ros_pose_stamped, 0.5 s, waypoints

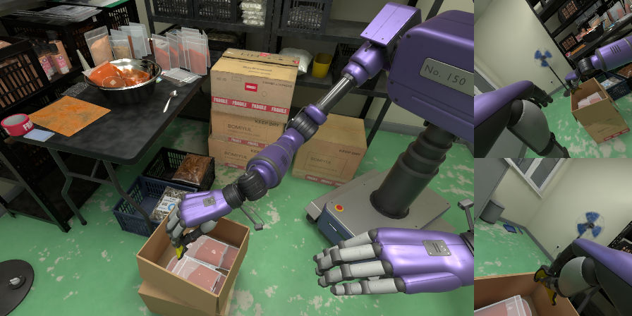R 1130 -200 541, 43 -11 -90, 88 -19 44, 0, tips 28 76 217, 36 105 219, 7 99 218, -22 98 213, -48 102 191. L 799 221 762, 28 -20 -94, -77 54 -34, 168, tips 26 19 216, 37 -182 218, 7 -183 219, -22 -184 213, -49 -181 180. Camera 1219 294 1402, -39 -63 -68, -86 50 3
right_pose: {position: {x: 1.1302, y: -0.1998, z: 0.5407}, orientation: {x: 0.760, y: 0.610, z: 0.136, w: 0.179}}
right_gripper: {position: 0.0000}
right_thumb: {thumb_x: 0.0279, thumb_y: 0.0765, thumb_z: 0.2165}
right_index: {index_x: 0.0364, index_y: 0.1049, index_z: 0.2187}
right_middle: {middle_x: 0.0071, middle_y: 0.0989, middle_z: 0.2185}
right_ring: {ring_x: -0.0219, ring_y: 0.0982, ring_z: 0.2128}
right_little: {little_x: -0.0479, little_y: 0.1016, little_z: 0.1914}
left_pose: {position: {x: 0.7989, y: 0.2213, z: 0.7619}, orientation: {x: -0.456, y: 0.873, z: -0.154, w: 0.080}}
left_gripper: {position: 0.1680}
left_thumb: {thumb_x: 0.0264, thumb_y: 0.0185, thumb_z: 0.2162}
left_index: {index_x: 0.0368, index_y: -0.1824, index_z: 0.2183}
left_middle: {middle_x: 0.0070, middle_y: -0.1830, middle_z: 0.2192}
left_ring: {ring_x: -0.0219, ring_y: -0.1840, ring_z: 0.2127}
left_little: {little_x: -0.0491, little_y: -0.1808, little_z: 0.1800}

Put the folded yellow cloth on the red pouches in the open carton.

right_pose: {position: {x: 1.1294, y: -0.1804, z: 0.4313}, orientation: {x: 0.755, y: 0.611, z: 0.152, w: 0.185}}
right_thumb: {thumb_x: 0.0278, thumb_y: 0.0864, thumb_z: 0.2130}
right_index: {index_x: 0.0361, index_y: 0.1000, index_z: 0.2173}
right_middle: {middle_x: 0.0076, middle_y: 0.0962, middle_z: 0.2172}
left_pose: {position: {x: 0.7988, y: 0.2210, z: 0.7621}, orientation: {x: -0.456, y: 0.873, z: -0.154, w: 0.079}}
left_thumb: {thumb_x: 0.0263, thumb_y: 0.0185, thumb_z: 0.2162}
